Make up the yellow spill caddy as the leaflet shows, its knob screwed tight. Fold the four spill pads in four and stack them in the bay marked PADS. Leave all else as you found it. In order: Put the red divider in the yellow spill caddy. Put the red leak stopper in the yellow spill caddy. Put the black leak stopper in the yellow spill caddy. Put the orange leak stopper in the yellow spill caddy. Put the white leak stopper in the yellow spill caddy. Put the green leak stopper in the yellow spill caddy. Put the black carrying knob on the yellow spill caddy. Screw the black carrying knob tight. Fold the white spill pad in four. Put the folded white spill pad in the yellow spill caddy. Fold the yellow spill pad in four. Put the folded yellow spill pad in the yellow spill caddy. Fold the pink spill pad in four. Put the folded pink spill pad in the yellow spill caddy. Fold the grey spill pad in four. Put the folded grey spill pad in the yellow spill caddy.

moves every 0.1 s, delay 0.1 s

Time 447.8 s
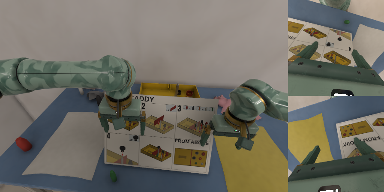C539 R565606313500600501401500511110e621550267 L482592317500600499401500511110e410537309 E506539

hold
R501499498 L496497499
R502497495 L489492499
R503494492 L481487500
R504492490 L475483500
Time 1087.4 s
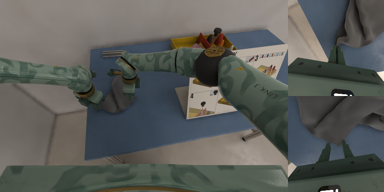C558 R482641343497600500505500600036e540556307 L441640326500600500594500465003e389545296 E500557

R500514500500499499500
R500511501
R500508500
R500504500500500500500
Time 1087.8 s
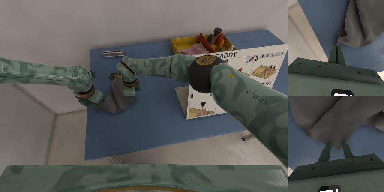C558 R482646343498600500504500600036e537560305 L441640326500600500594500465003e389545296 E500557

hold
hold
hold
R501501500
R501502499
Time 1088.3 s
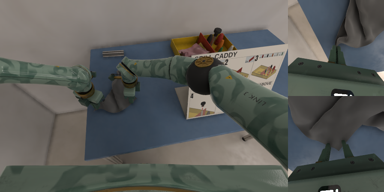C558 R482647343498600500504500600036e536561304 L441640326500600500594500465003e389545296 E500557

R500502499
R500502500
R500502500
R500503499
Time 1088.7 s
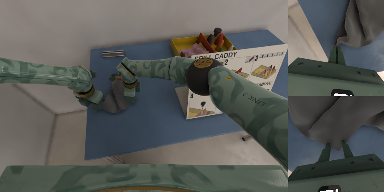C558 R482648343498600500504500600036e536562304 L441640326500600500594500465003e389545296 E500557

R500502499
hold
hold
R500502499499500500490
R500502499499500500490
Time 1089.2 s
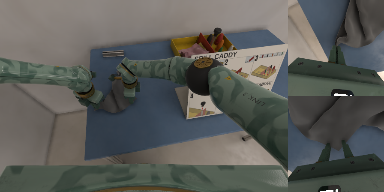C558 R482648343498600500504500600036e536562304 L441640326500600500594500465003e389545296 E500557

R500502499500500500490
R500503499500500500490
R500502499499500500490
R500502499499500501492
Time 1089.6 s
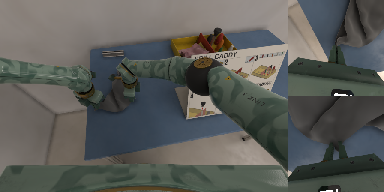C558 R482648343499600501505500600017e535562304 L441640326500600500594500465003e389545296 E500557

R500502499500500501494
R500502499500500500500
R501502499500500500495
hold
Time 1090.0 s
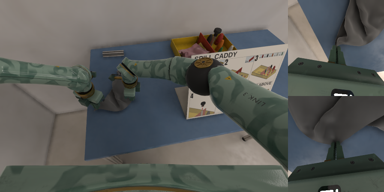C558 R482648343498600500505500600004e535562304 L441640326500600500594500465003e389545296 E500557

hold
R500503499
hold
R500502499
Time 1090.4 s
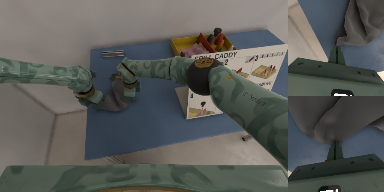C558 R482648343498600500505500600002e536562304 L441640326500600500594500465003e389545296 E500557

hold
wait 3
R502499498 L500497500
R503495498499501499500 L500495500
R503491498 L501494499500501500500
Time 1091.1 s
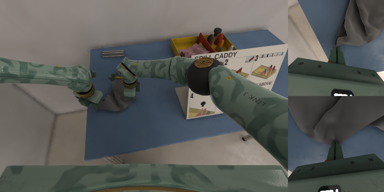C558 R482648343498600500505500600002e536561305 L441640326500600500594500465003e389545296 E500557

R502488497500501499500 L501493498
R503487498500502499500 L501492499500501500500
R504487498 L501492499
R504487498500502500500 L501493499500501500500
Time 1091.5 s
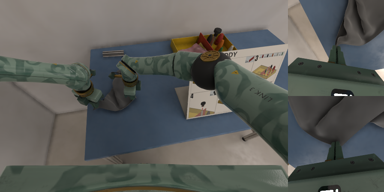C558 R483643342499600500507500600002e539558306 L442637326500600500593500464003e388543296 E500557

R503488498500502500500 L500493499
R503489498499502499500 L500494499499501500500
R502491498 L500495499
R501495499 L500497500500501500500
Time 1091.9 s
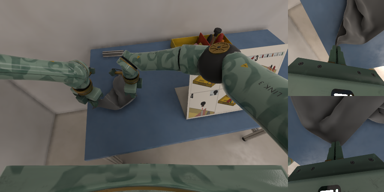C558 R485638342500600500510500600002e542554308 L442634325500600500593500463003e387542295 E500557

hold
hold
R502492498500503500500 L501493499500501499500
R504485496500505500500 L501486498500502499500
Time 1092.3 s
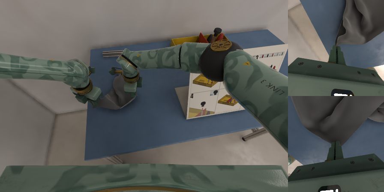C558 R485637341500600499510501599002e542553308 L442633325500600500592500462003e387542295 E500557

R506481494500506501500 L502483497501503500500
R507479494500507501500 L502482497501504500500
R507478494500507500500 L502480497500504499500
R507477493499507500500 L502479497499504499500
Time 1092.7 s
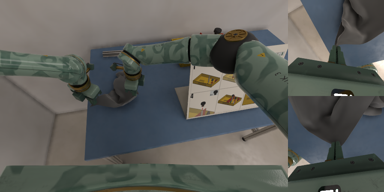C558 R487629339499600500519501598002e549548311 L442627325501600501591500458003e385538294 E500557

R507475492499508500500 L503479496500504499500
R507474491499508500500 L503478495500504500500
R508474490500508500500 L503476494500504500500
R508474490500508501500 L503475495500504499500
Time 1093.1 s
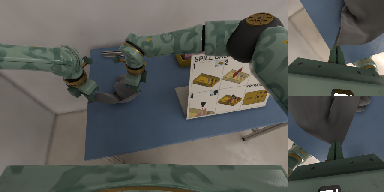C558 R490619336498600499530501595002e555540312 L443617323502600501588498453003e383533292 E500557

R508473490499507501500 L503475495500503499500
R508473489499507500500 L504474494500503499500e498484496
R508472489499507500500 L504473493500503499500
R509472488499507500500 L505473492500503499500
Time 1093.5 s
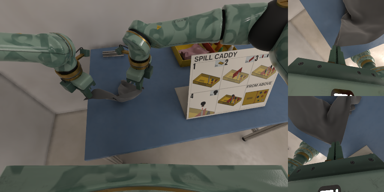C558 R493607332497600499541502591002e562533312 L444606321503600501585498448003e381527289 E500557

R508473487500507500500 L505473492500503500500
R509473487500507500500 L505473492499503500500
R509473487499506501500 L505472491499503499500
R508473486499506501500 L505472490500503499500
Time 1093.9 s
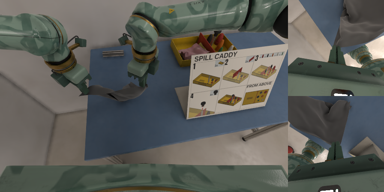C558 R497595326496600500550502586002e569525311 L446594317504600501583497444003e380521287 E500557

R508473485500506500500 L505473490500503500500
R508473485500506500500 L506474490500503500500
R508474486499505500500 L506475490500502499500
R509475486499505500500 L505475489500502499500e501484493
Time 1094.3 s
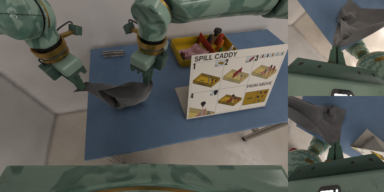C558 R500583320495600500558503581002e574519308 L449582313505600501581496441003e380515284 E500557

R508476485500505500500 L505476489499502499500
R507477485500504500500 L506477489499502500500
R507479486499504500500 L506478490500502500500
R507479487499504500500 L505479490500502499500
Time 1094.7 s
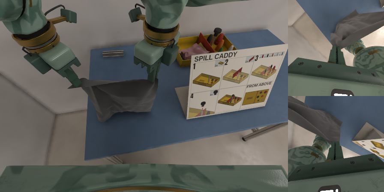C558 R503574314494600500563503578002e579513306 L450573309506600501579495439003e380509282 E500557

R506480487500503500500 L505480490500502499500
R506482487500503500500 L505481490500502500500
R506483488 L504483491
R505486490499502500500 L504485492500501500500
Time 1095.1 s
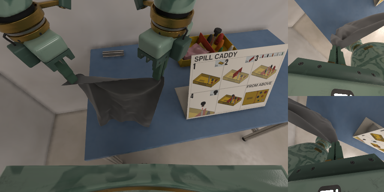C558 R506564308494600500567504574002e583508303 L453563304507600501577495436003e381504279 E500557

R502491494 L502491495
hold
L500500500
hold
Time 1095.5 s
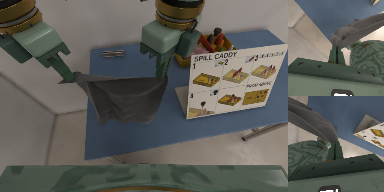C558 R508560305493600500569505573002e584506302 L454559302507600501577495436003e381502278 E500557

R501500500
hold
hold
hold
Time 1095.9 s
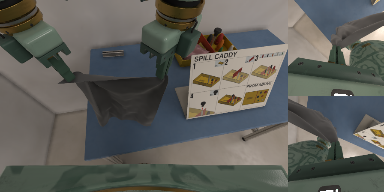C558 R508560305493600500569505573002e584506301 L454559302507600501577495436003e381502278 E500557

hold
hold
hold
R501500499 L499501499
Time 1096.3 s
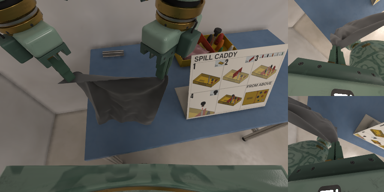C558 R508560305493600500569505573002e584506301 L454559302507600501577495436003e381502278 E500557

R502501498 L499504498
R503502498 L499506498499501500500
R503501498501500500500 L498506498
R503501497 L498506498
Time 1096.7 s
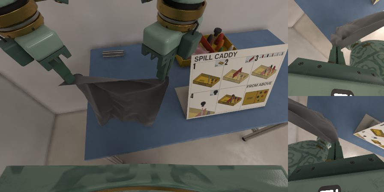C558 R508560305493600500569505573002e585507301 L454561301507600501576495436003e381503279 E500557

R504501497500500500500 L498506497
R504502498 L497506497
R504501498 L497505498
hold
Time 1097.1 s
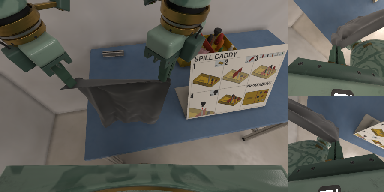C558 R509561304492600500569505573002e586507301 L453564300508600500576494435003e379504279 E500557

R502500499
hold
hold
hold
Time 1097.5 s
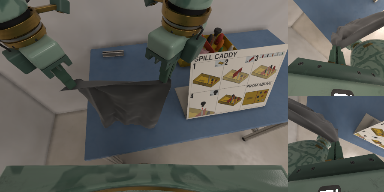C558 R510561304492600500569505573002e586508301 L453564300508600500576494435003e379505278 E500557

hold
hold
hold
hold
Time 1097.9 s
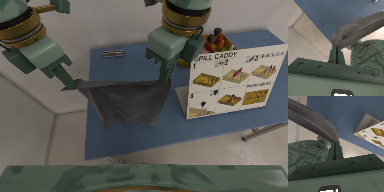C558 R510561304492600500569505573002e586508301 L453564300508600500576494435003e379505278 E500557

hold
hold
hold
hold
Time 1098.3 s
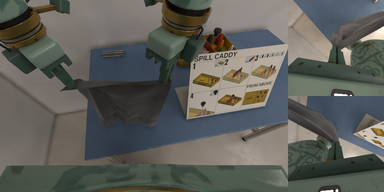C558 R510561304492600500569505573002e586508301 L453564300508600500576494435003e379505278 E500557

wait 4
R500503500 L500503500500497501500e502496500
R499506500 L501506501500493502500
R499508501 L501508502499491502500
R499509502 L501508503499491501500
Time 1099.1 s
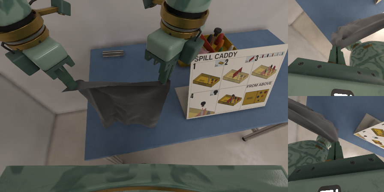C558 R509563304493600500569505573002e586508301 L453566300507600500579495439003e380504279 E500557

R499510504 L501509504500491501500
R499510507 L500511506500492500500
R499511512501500500500 L500511512501493500500
R499512518502500500500 L499512518502494500500
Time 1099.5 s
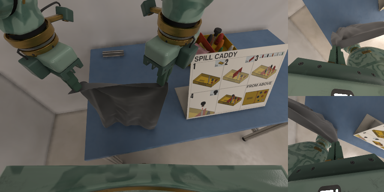C558 R509567306493600500569505573002e585511303 L453570302505600500587495450003e382504281 E500557

R499513521503500500500 L499513522502495500500
R499513523503500500500 L499513523503497500500
R499513523503500500500 L498513523503499500500
R499514522503500500500 L498514522503499500500
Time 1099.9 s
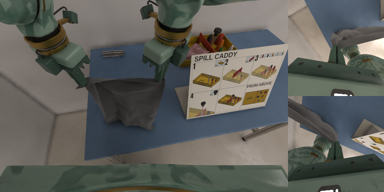C558 R508573315493600503568502573002e584513304 L453576312505600503590497456003e383508285 E500557

R499514521503500501500 L499514522504500500500e505506508
R499514522503500501500 L499514522504500501500e504507508
R499514521503500500500 L499515521503500501500e504508508
R499515521503500500500 L498516520503500500500
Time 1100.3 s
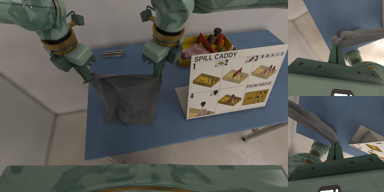C558 R508580325493599507568500573002e583517306 L453582322505600507590499457003e385512289 E500557

R499516520503500500500 L498516520503501500500
R499516519503500500500 L499516520503502501500
R500517518503500500500 L499517519503503501500
R500517517503500500500 L499517518503503500500
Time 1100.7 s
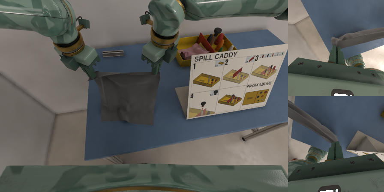C558 R508586334493599511568497573002e580521307 L452590331504599510589501455003e388517293 E500557

R499517516503500500500 L499517516503503500500
R499517515 L499517515503503501500
R500516514502500500500 L499516514503502501500
R500516513 L499516512503502501500
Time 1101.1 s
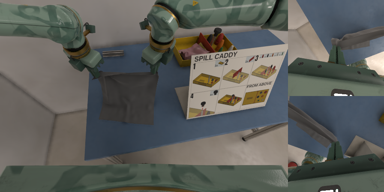C558 R508594342493599514568495573002e578526309 L452597338504599514587503451003e389522296 E500557

R500515511502501499500 L499515511502503501500
R500514510502501499500 L499515510501503500500
R499513509 L499513509502502500500
R499512507501500499500 L499511507502502501500
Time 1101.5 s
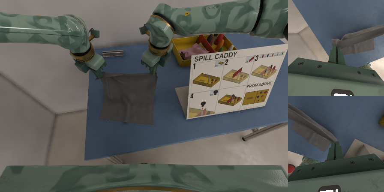C558 R508601347494599516568492573002e575530310 L452604344504599516585505448003e391527298 E500557

R500507504 L500507504
R501502501501500500500 L500502501
hold
hold
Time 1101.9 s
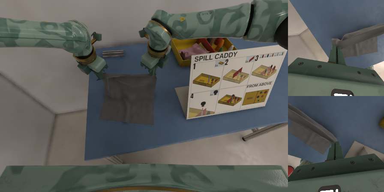C558 R507605349495598517568491573002e574532310 L452608346504598517584506447003e392530299 E500557

hold
hold
R501504503 L501504505500501500500
R502509506500501500500 L502509510500502500500
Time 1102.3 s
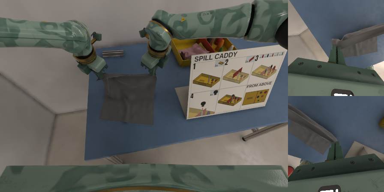C558 R507605349495598517568491573002e574532310 L452608346504598518584506447003e392530299 E500557

R503512506500502500500 L503512511500503500500
R502511505 L502511510
R501510502501502499500 L502510506500502500500
R501509498500503500500 L501509503501503500500
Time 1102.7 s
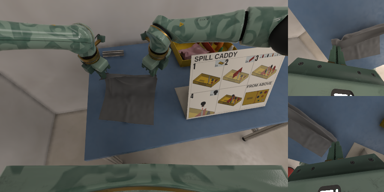C558 R508610352495598517570491571002e573535310 L453613351505598517582506444003e395533301 E500557

R501508492500503500500 L500508497501503500500
R500507487500502500500 L500506491500503500500
R500506481500502500500 L501506485499503500500
R501506476499502500500 L501506481499503500500e494499496
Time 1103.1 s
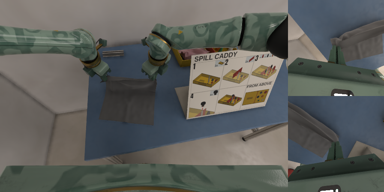C558 R508614348496598517572491569002e574538310 L453616349506598517580505440003e395536301 E500557

R501507475499502500500 L501506479499503500500e494498496
R500507476499502500500 L501506480499503500500
R500508477498502499500 L500507481498503501500
R499509478497502499500 L499508482498503501500
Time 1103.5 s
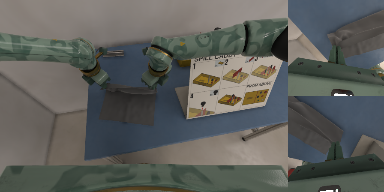C558 R508617338496599516574492566002e576539310 L453620340506599515577505437003e392536299 E500557

R499510479497502499500 L499509483498503501500
R499511479497501499500 L500510484497503501500
R499512480497501499500 L500511485497503502500
R499513483497501499500 L500511485497502502500
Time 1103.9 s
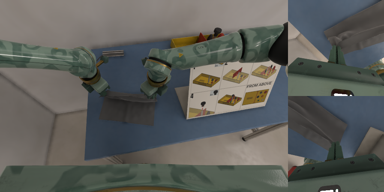C558 R508621330498599512576494565002e576542310 L453623334505599512574504433003e391538299 E500557

R499515483497501500500 L499512486497502501500
R499515484497501500500 L499514488498503501500
R499515487 L500514489498503501500
R499516489498500499500 L500514490497502501500
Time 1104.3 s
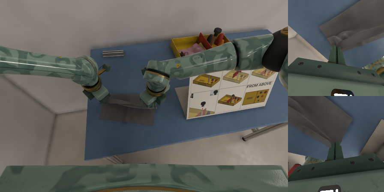C558 R507628322498600508577496564002e575546309 L453630328503600507571503430003e392540299 E500557

R500516490497501499500 L500514492497501501500
R500516491497501500500 L500514493498502501500
R499515493497501500500 L500513494498502501500
R499514494 L500512495498501501500
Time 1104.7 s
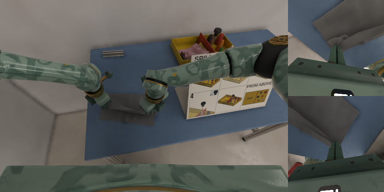C558 R507636318499600503577498564002e574551309 L453636324502600503570501428003e393544299 E500557

R499513495498500500500 L499511495498501501500
R500512496498500500500 L500510496498501501500
R501507498 L500506498
hold
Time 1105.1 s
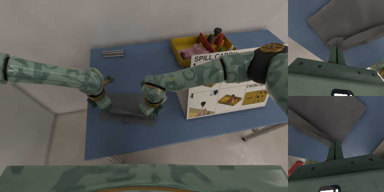C558 R507641316500600500577500563002e572555308 L453641323500600500569500427003e395547300 E500557

hold
hold
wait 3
R499499500
hold
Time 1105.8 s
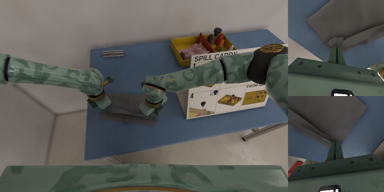C558 R507641316500600501577500563002e572556308 L452641323500600500569500427003e395547300 E500557

R500500500
hold
hold
R500502499 L500502498
R500505499499500499500 L500505497
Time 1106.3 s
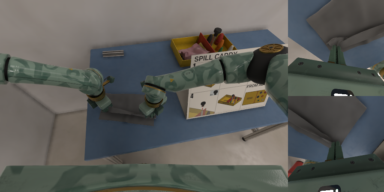C558 R507642316500600501577500563002e572556308 L452641323500600500569500427003e395547300 E500557

R500508499499499499500 L500507497
R500509498 L500507498500501501500
R500508498 L500507497
R500506498 L500506497
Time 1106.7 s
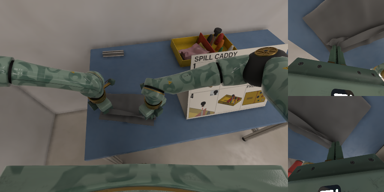C558 R507645316501600499577500564002e571558308 L452644322500600500568500427003e396549300 E500557

R500504499500499500500 L500504498
hold
hold
L500499500
R500500500500500500520 L500499500500500500520
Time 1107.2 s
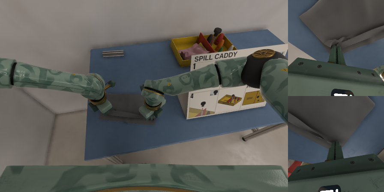C558 R507647315500600499576500565002e570559307 L452646321500600500568500427003e396550300 E500557

hold
hold
R500499499
hold
hold
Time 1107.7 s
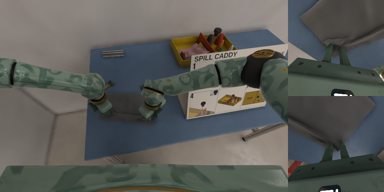C558 R507647315500600499576500565022e570559307 L452646321500600500568500427023e396550300 E500557

R500500500
R500501500
hold
hold
R500500499
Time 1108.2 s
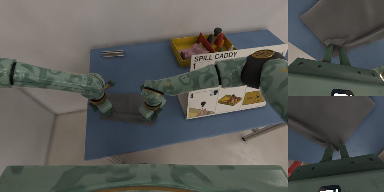C558 R507647315500600499576500565022e570559307 L452646321500600500568500427023e396550300 E500557

hold
hold
R500501500
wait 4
R500501499
hold
